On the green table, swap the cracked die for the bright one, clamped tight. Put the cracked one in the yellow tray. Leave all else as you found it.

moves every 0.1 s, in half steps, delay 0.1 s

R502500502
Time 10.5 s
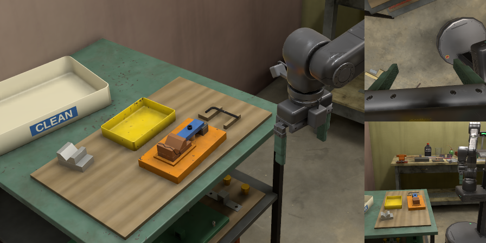C536 R550688476500600500581500558110e630590499

B502503500
B507509500
R498500500 B515518500
B522528500
B528536500
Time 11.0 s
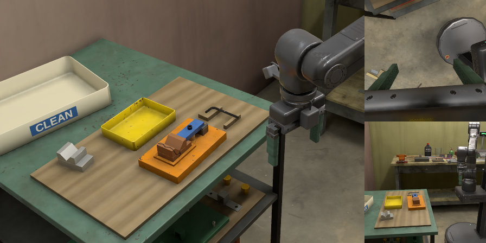C536 R544688474500600500581500558110e625590498

B533542500
B537546500
B539549500
B540551501
B540550501
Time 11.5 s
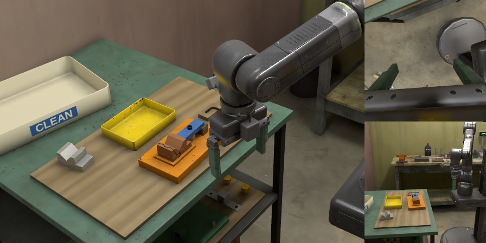C536 R513688467500600500581500558110e596590491

B538548500
B535544500
B531539500
B525532500
B519524500
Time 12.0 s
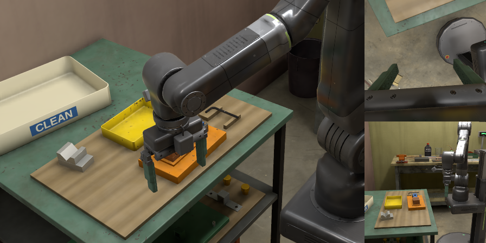C536 R482688460500600500581500558110e565590484

B512515500
hold
hold
hold
hold
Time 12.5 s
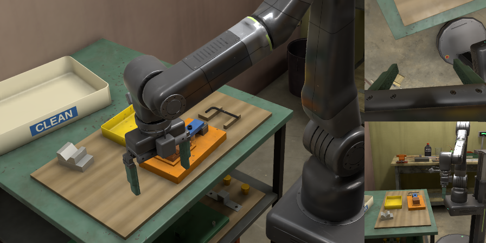C536 R476688459500600500581500558110e556590482

hold
hold
hold
R507502517498500502460
R513508536496498503460
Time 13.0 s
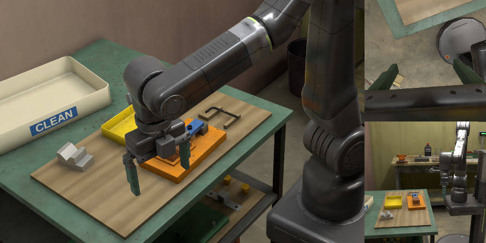C536 R476688458500600500581500558110e556590482

R524514565495496505460
R530518584493496507460
R534520595492494510460
R534522597494494509460
R536524597494496509468
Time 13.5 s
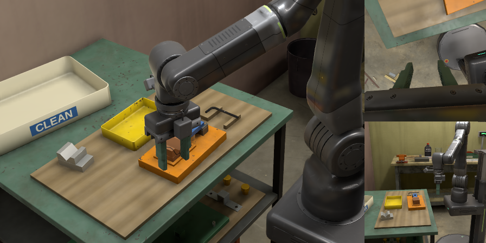C536 R483693479494600493578509561038e565588488

R536522595493496507500
R534522597493494507500
R534522597494494509500
R534522595494494509500
R534522595493494507500
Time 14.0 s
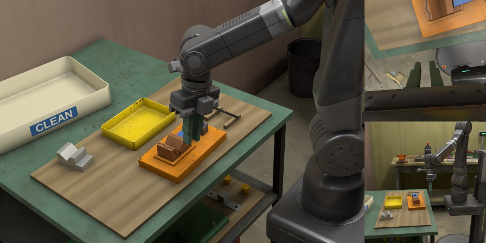C536 R492699505486598485574520564016e573588491

R534524597493496507500
R534524597493496507500
R534522597493494507500
R532522598494494509500
R534522595494494509500
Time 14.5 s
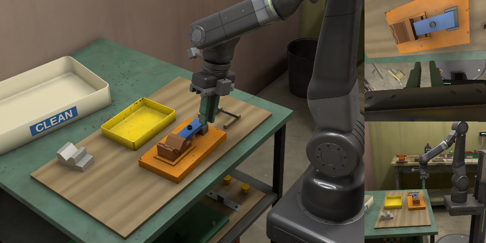C536 R502706531479595477569531566016e566588495

R534524595493496507500
R534524595493496507500
R534528595493494507500
R533532594493494507500
R533534592493494507500
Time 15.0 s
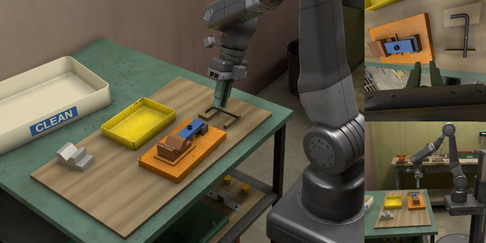C536 R511713557472591469562541566016e555592513

R532536588493496507500
R529536582493496507500
R524530563495496507500
R516520542497498505500
R508508519
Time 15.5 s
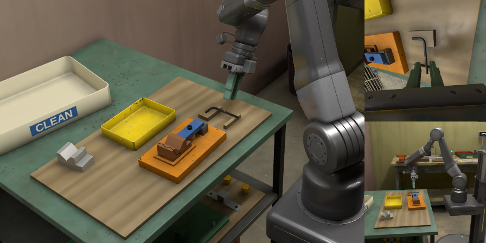C536 R518722578468587462556550566016e551601538

hold
hold
hold
hold
R501498496
R501496496
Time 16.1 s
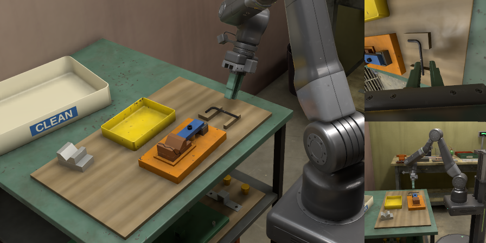C536 R519722580467586462556550566016e551603541

hold
hold
hold
R494506491
R489514484
R482524479
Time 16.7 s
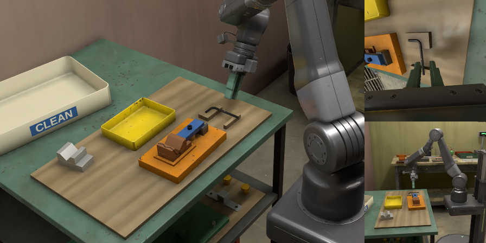C536 R518723579467587462556550566016e550602540

R480532477
R484530479
R491522485
R494516491
R497510492
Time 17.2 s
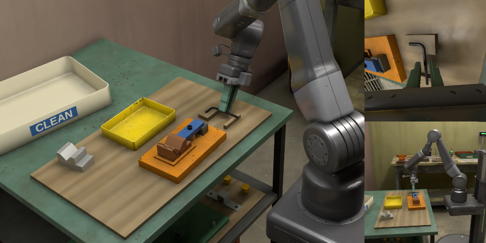C536 R514730574467587462556550566016e546604542

hold
hold
R500498500502500502484
hold
R502500498500500500500
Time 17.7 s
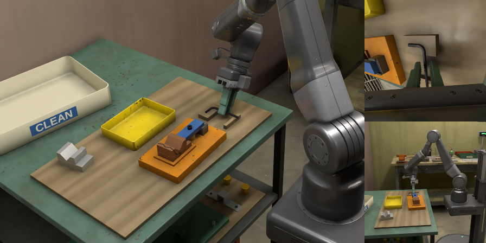C536 R513731574467587462556550566016e546605542

hold
hold
hold
R500488498
R500474498504500499500
R499466496512494498500
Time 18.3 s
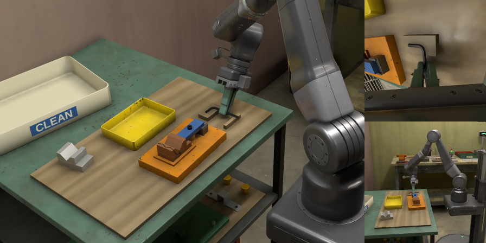C536 R513731574467586462556550566006e546605542

R499462492522488496500
R498464488528484495500
R497468484531484494500
R493472485534482496500
R493472485534482496500
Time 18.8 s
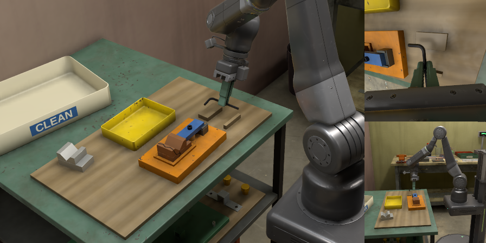C536 R513722572474594477550533580006e549597527

R493474483533482494500
R490474481533482494500
R490476481534482496500
R492478481534484496500
R492478481533484494500
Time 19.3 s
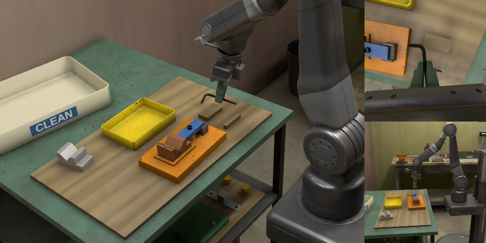C536 R510715568480598504536503593006e555591509

R490478481533482494500
R489480482534482496500
R488482480532482496500
R490482479531482494500
R488482480533482494500
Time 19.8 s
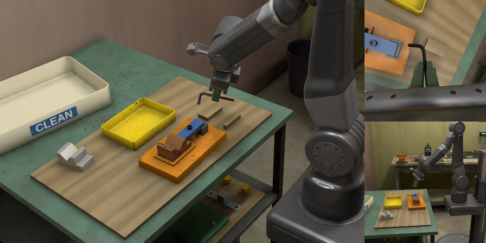C536 R508709562482593532519472594006e562589498

R488484478534482496500
R486484478534482496500
R486486478534482496500
R486490478534482496500
R485492476532482496500
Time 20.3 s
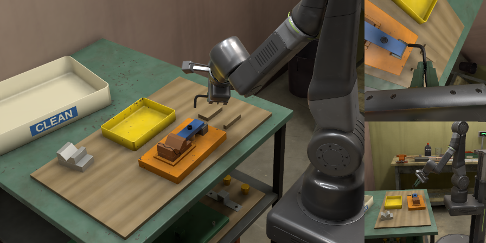C536 R504705556479580556502443582006e566588495

R484494477532482496500
R484500479533482494500
R486504480533482494500
R487508482531482494500
R489512484528484497500
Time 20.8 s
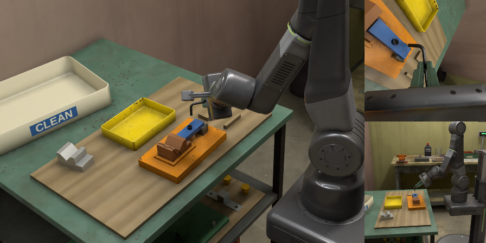C536 R500705550472561574487421560006e558589497

R492516489518488499500
R497516494508494499500
hold
hold
hold
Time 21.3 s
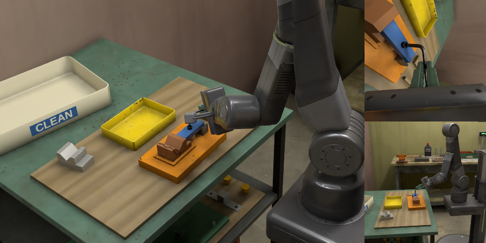C536 R499708547467550580480413546006e545592501

hold
R500500502
R501500504
hold
R502500502
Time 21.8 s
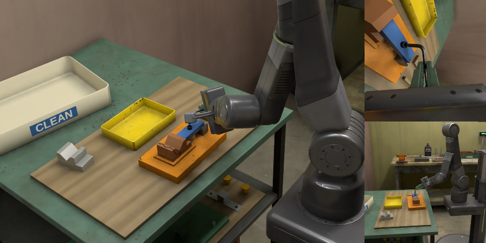C536 R499708548467550580480414546006e545592501

hold
hold
R500502500
R500504500
R500506500
R500508500
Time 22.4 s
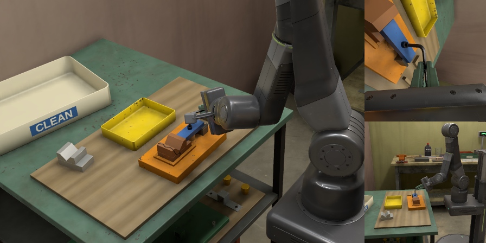C536 R499709548467550580481414546006e544592502

R500508500
R502506500
R502504500
R502502502502500500500
hold
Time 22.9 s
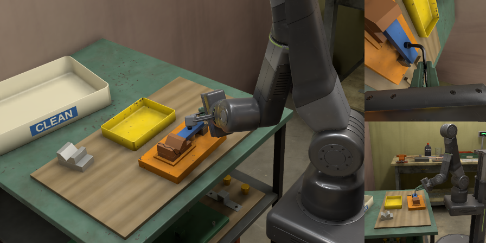C536 R499711548466550580481413546006e541593503

R500500502
R500500500
R500500498
R502500498
R504500499
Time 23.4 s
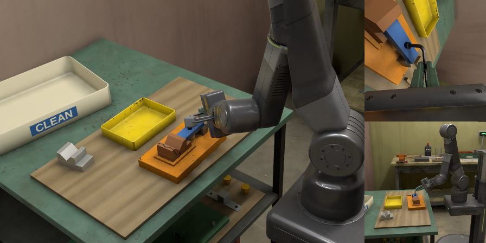C536 R499711548467549580480413545006e540594503

hold
R502500502
R502502502
R502502500
R502502500
hold
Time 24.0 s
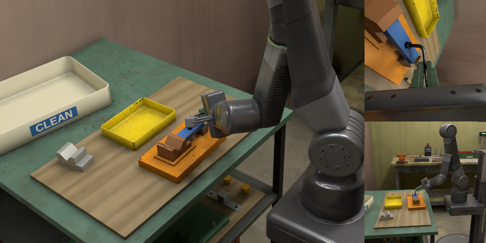C536 R499711548466549580481413546006e540594503

hold
hold
R500502500
R500504500500500500511
hold
hold
